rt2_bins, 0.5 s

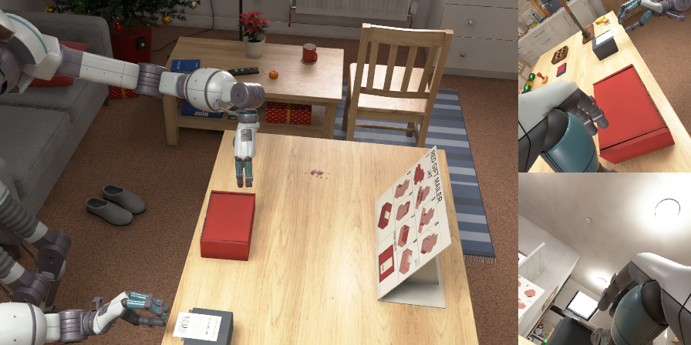R 664 -401 851, 97 1 -23, 23 0 97, 28, tips 22 34 153, 30 82 154, 6 83 154. L 798 137 914, -1 3 -100, -22 98 3, 68, tips 21 -14 153, 30 -102 155, 5 -102 155. Base. Camera 1028 -1320 2161, -9 76 -64, 99 13 2

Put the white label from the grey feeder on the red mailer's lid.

0 129 125 128 129 127 128 195 128 128 128 128 128 128 128 128 128 128 128 128 128 128 128 109 128 128 128 128 128 128 128 128 128 128 128 128
